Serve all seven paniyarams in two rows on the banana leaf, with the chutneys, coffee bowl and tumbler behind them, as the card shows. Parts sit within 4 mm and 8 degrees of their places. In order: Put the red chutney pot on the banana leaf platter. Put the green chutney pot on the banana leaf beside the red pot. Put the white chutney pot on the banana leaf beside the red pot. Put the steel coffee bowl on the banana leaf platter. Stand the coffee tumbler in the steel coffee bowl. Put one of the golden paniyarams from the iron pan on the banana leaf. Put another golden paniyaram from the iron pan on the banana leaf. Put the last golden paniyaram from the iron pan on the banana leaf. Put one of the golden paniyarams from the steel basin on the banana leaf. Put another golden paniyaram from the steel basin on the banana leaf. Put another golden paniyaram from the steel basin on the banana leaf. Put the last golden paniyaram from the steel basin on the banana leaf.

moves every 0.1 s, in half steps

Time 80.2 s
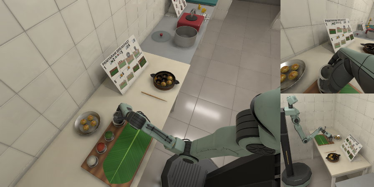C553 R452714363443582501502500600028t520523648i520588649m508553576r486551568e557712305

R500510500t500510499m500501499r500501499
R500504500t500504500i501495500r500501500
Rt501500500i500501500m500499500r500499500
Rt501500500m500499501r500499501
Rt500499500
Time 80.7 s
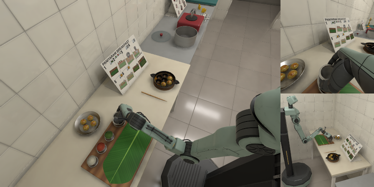C553 R451716363443582501502500600030t520522648i520590650m508553576r486550568e558712305

Ri500501500
Rt500498500i500502500
Rt500494500i500506500m500500502r500500501
Rt500489500i500511500m500499507r500498506
Rt500489500i500511500m500500507r500498507
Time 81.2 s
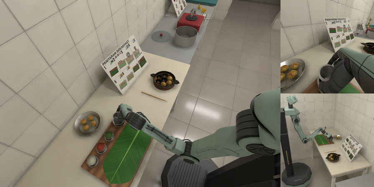C553 R451715363443582501502500600037t520517648i519594649m508553578r486550569e558712305

Rt500493500m500500507r500499507
Rm500500506r500500505
Rm500500505r500500504
hold
hold
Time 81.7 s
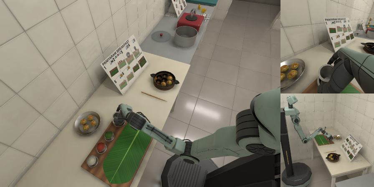C553 R451715363443582501502500600050t520508648i519603649m508552589r486548579e558712305

hold
R498500500i500501500
R496500500t500503500i500497500m500500501
R496500500t500507500i500493500
Rt500510500i500490500
Rt500511500i500489500
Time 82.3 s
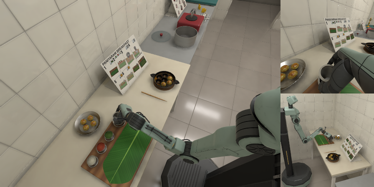C553 R451715363443582501502500600041t520514648i519597650m508552590r486548579e557712305

Rt500511500i500489500
Rt500510500i501490500
Rt500499500i500499500
Rt501503499i501495499m500500498r500500499
Rt501508499i501491499m500499496r500500496
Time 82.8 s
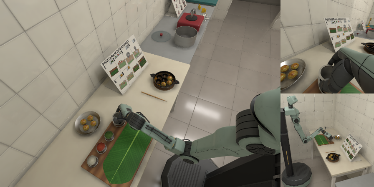C553 R451716363443582501502500600031t520521648i520589650m508552589r486548579e557712305

Rt501511499i501490499
Rt500513498i501488498m500500496r500500496
Rt501513498m500500496r500500497
Ri502487498m500500496r500501497
Rm500500496r500501497
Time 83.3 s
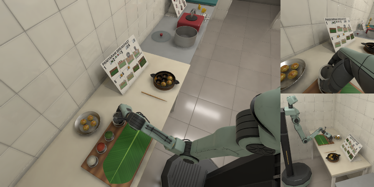C553 R451716363443582501502500600028t520523648i520588650m508552582r486549573e557712305

hold
R500498500m500500496r500501497
R502494500
R504492500
R506496498m500501498r500501498
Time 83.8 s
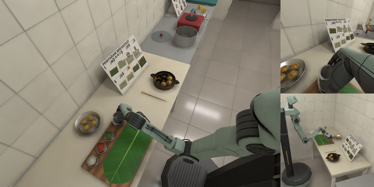C553 R451714363443582501502500600028t520523648i520588650m508552577r486550569e557712305

R508502498
R506504498
R502504498t501509499i501491499m500501500
R500504500t500503500i500497500m500500501
Rt500499500i500501500
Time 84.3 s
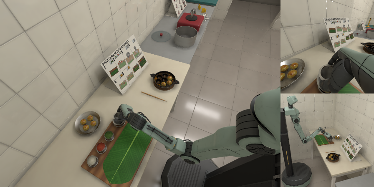C553 R452716362443582501502500600030t519522648i520589650m508553577r486551568e559712304

R500500500m500499500
Rt500499500
Ri500501500
Rt500497500i500503500
Rt500493500i500508500m500500504r500499504
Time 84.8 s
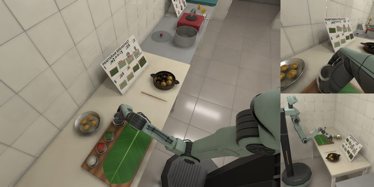C553 R452716362443582501502500600034t519519648i520592650m508552577r486551568e559712304

Rt500489500i500511500m500500507r500498507
Rt500491500i500510500m500499508r500497508
Rm500500508r500499506
Rr500500505
Rm500501504
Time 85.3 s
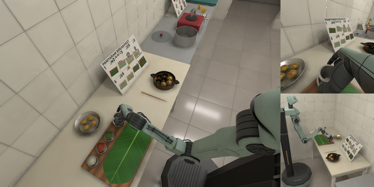C553 R452715362443582501502500600049t519509648i520603650m508552588r486549578e559712304

hold
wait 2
R502494500
R506486500
R510476500
R512470500
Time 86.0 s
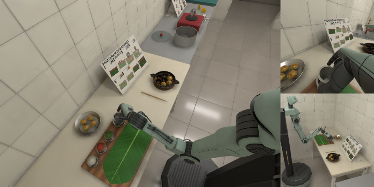C553 R453713362443582501502500600050t519509648i520603650m508552590r486549579e558712305

R512474500
R508482500
R504490500
hold
hold
hold
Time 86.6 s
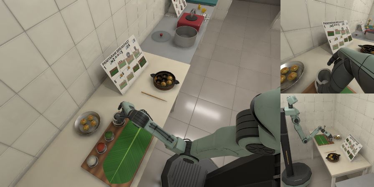C553 R455708362443582501502500600050t519509648i520603650m508552590r486549579e558712305

Rt500498501i499503501
Rt500491501i499510501
Rt500484500i500513500
Rt501483499i501514499
Rt501488498i501511498
Ri500507498
